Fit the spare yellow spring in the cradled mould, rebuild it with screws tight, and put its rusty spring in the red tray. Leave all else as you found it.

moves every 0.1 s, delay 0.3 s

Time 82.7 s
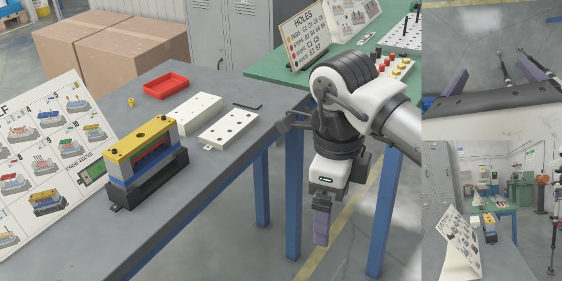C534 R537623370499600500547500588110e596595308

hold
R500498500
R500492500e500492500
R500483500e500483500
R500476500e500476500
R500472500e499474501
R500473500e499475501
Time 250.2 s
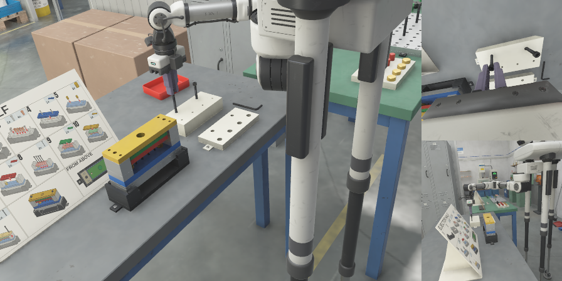C534 R458648534500600500561500580012e548592537

R493450478500492500500e490458494
R489463463500487500500e483471496
R486477453499483500500e477486499
R485489447500481500500e473492500
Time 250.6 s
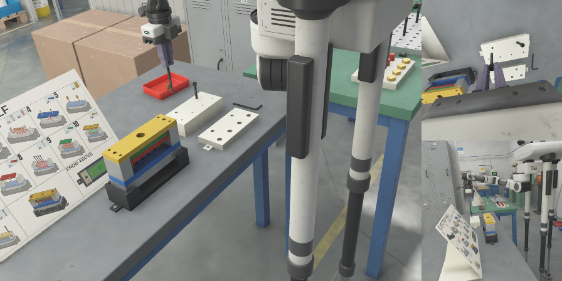C534 R457623533500600500559500581012e547579536

R484496444500480500500e468495500
R484499443500480500500e464496499
R483500444499480500500e461496497
R483501444499480500500
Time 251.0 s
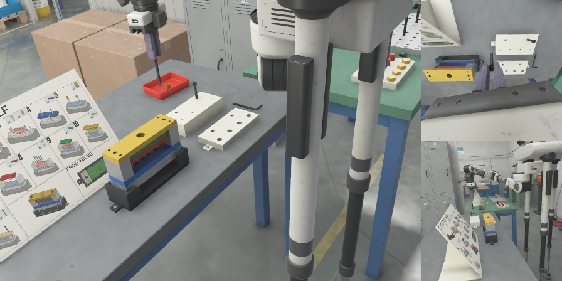C534 R452612515500600500540500592012e538570536

R484500444499480500500
R484500444500481500500
R484500444500481500500
R483500443500480500500
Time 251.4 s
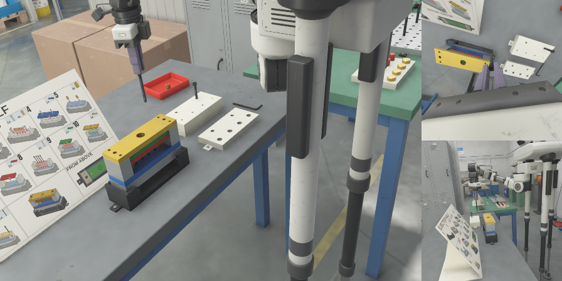C534 R444612492500600500513500599012e522568535

R483500444499480500500
R484500445499480500500
R486501449500482500500
R490505464500487501500e471497481
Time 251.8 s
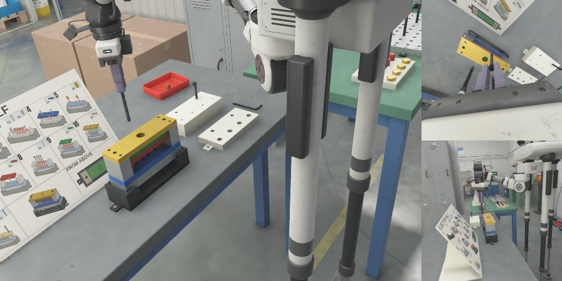C534 R437612470500600500485500599012e502566530

R494510481500493501500
R498508494
hold
R500500500
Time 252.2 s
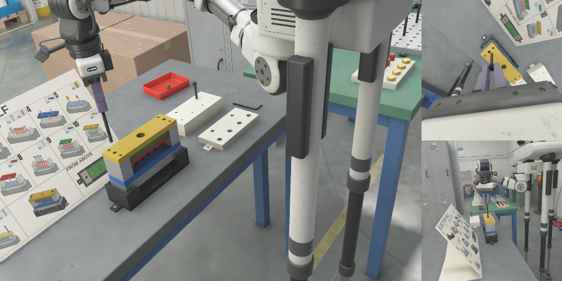C534 R430612450500600500461500592012e484565521

hold
hold
R501502501
R502503501
R503504501
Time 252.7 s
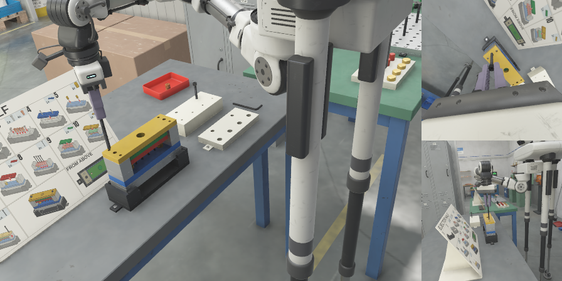C534 R430615448500600500459500591012e483566520

R504504501
R504504501
R503504501
R502504501
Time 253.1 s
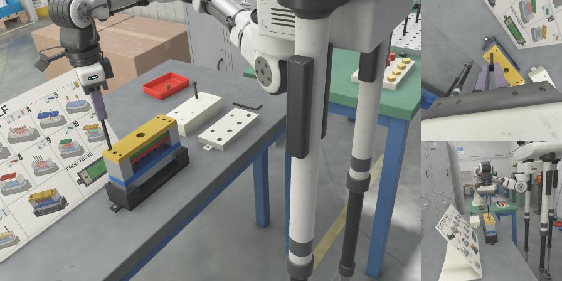C534 R430616448500600500459500591012e484566521

R501505501
R500506500
R500506500
R500505500
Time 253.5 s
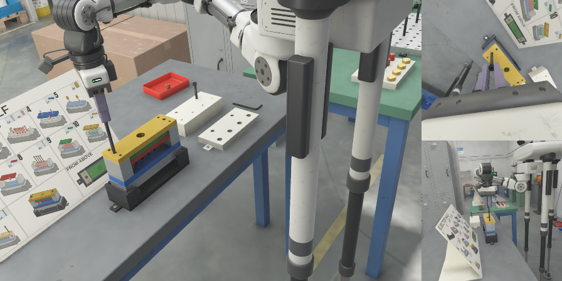C534 R432617449500600500459500591012e484567522

R500504500
hold
hold
R500500500
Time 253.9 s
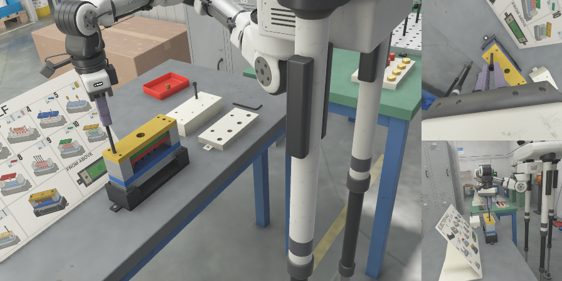C534 R432619449500600500459500591012e484568522

hold
R500501500
R500506500
R500512500
R500519500
R500524500
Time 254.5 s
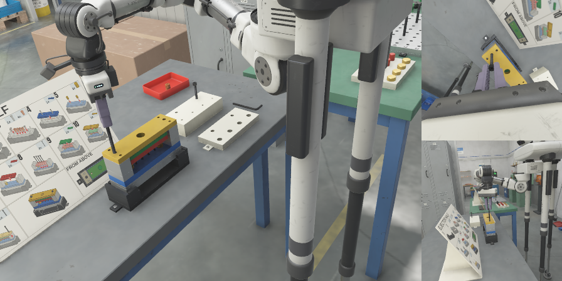C534 R432620449500600500459500591012e484569522

R500527500
R500527500
R500523500
R500518501
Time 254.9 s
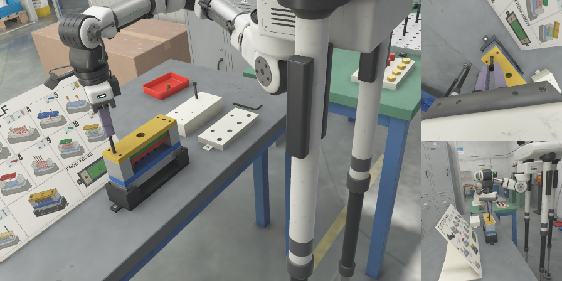C534 R432627449500600500459500591012e484572523

R500513500
R500509500500504500500
R500504500500520500500
R500501500500540500500
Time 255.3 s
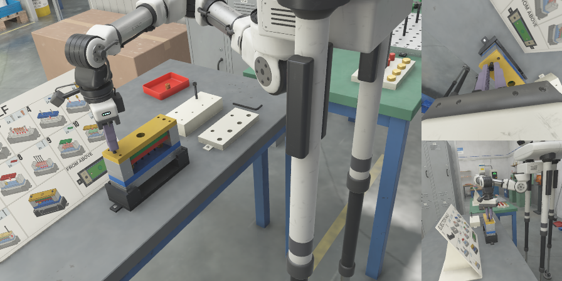C534 R432637449500600500459500591012e483577524

R500501500500554500500
R500502500500561500500
R500502500500564500500
R500502500500565500500
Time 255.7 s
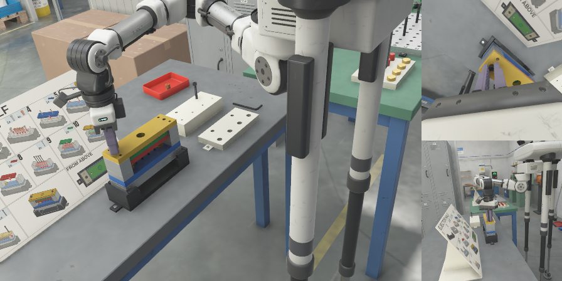C534 R432639449500600500485500599012e483576523

R500502500500564500500
R500502500500564500500
R500502500500564500500
R500502501500565500500e502496500
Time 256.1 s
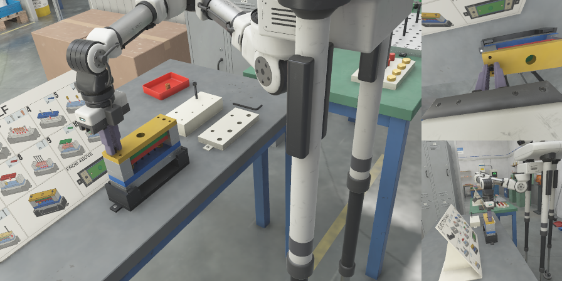C534 R432639449500600500566500576012e483571522

R501502501500565500500e501499500
R501502501500565500500e501499500
R501502501500564500500e500503501
R501502501500564500500
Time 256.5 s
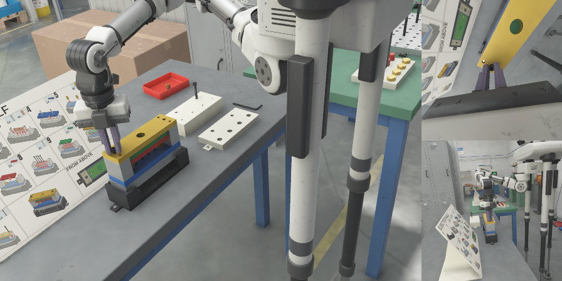C534 R432639449500600500600500497012e484566521

R501502500500564500500e500500500
R501502500500565499500e499503500
R502502500500565499500
R502502500500564499500e499501500
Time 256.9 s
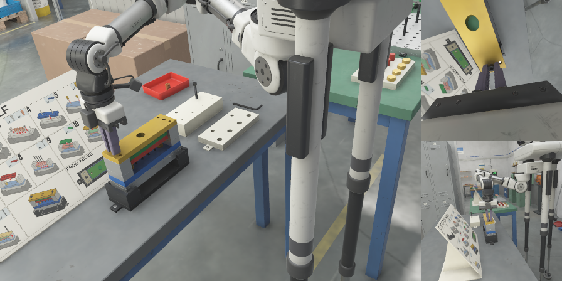C534 R432639449500600499560500420012e484566521

R502502500500564499500e499504501
R502502500500564499500
R502502500500565499500e499502500
R502502499500564500500e499504501
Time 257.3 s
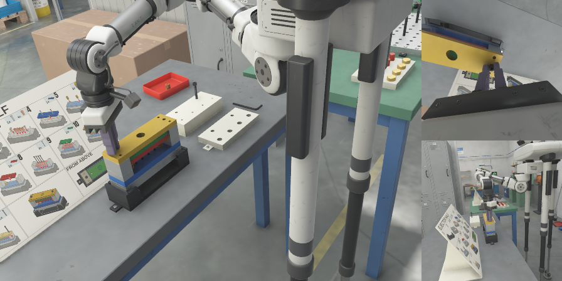C534 R431639449499600500475500403012e485565521

R501502499500560500500
R501502499500552499510
R501502499499533499500
R501502499499514500500
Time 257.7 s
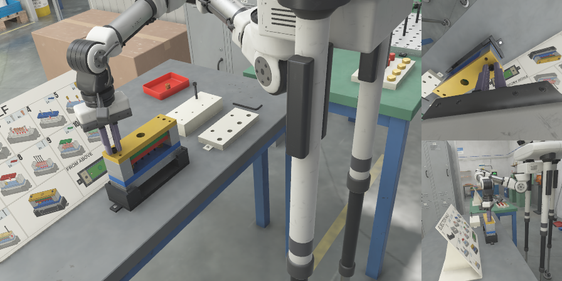C534 R432639449499600500409499459012e484566521

hold
hold
hold
R500499500500497500500
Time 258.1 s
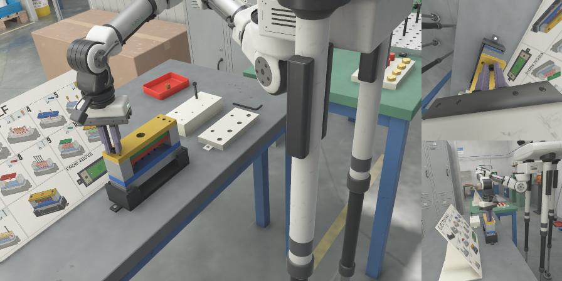C534 R432639449500600500400500507012e485562520

R500499500500480500500
R500500500500460500500e498513504
R500500500500445500500
R500500500500439500500
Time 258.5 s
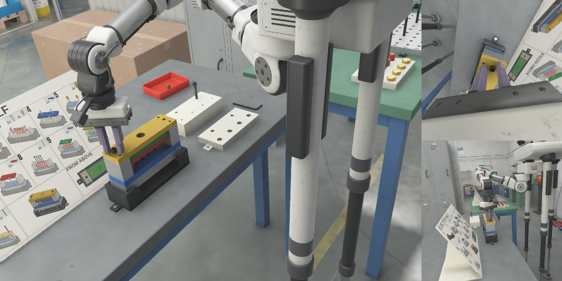C534 R432640449500600500400500506022e485563520

R500500500500437500500
R500500500501436500500e497518504
R499500500500436500500
R500501500500436500500
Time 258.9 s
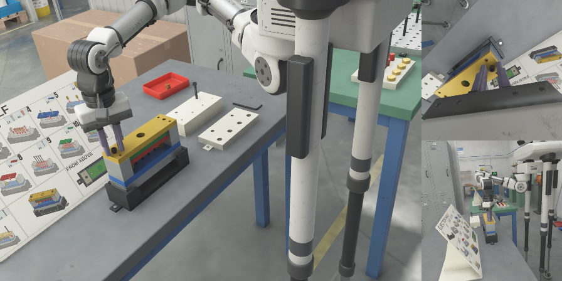C534 R432639449500600499419500442022e484568522

R500500501500436500500
R500500500500436500500
R500500500500436500500
R500500500500436500500
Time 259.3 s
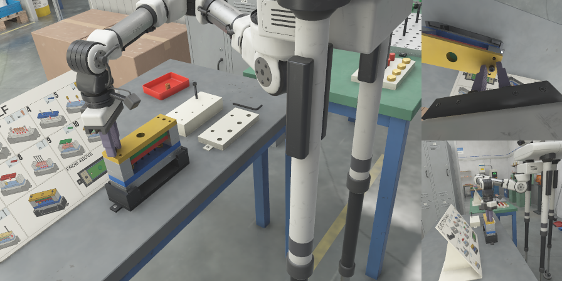C534 R432640449500600500494500400022e483575523

R500500500500436500500
R500500500500436500500
R500500500500436500500
R500500500500436500500
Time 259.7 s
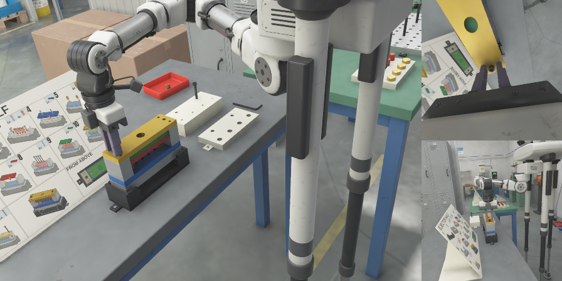C534 R432640449500600500575500433022e483580524

R500500500500436500500e497513499
R500500500500436500500
R500501500500436500500
R500501500500436500500
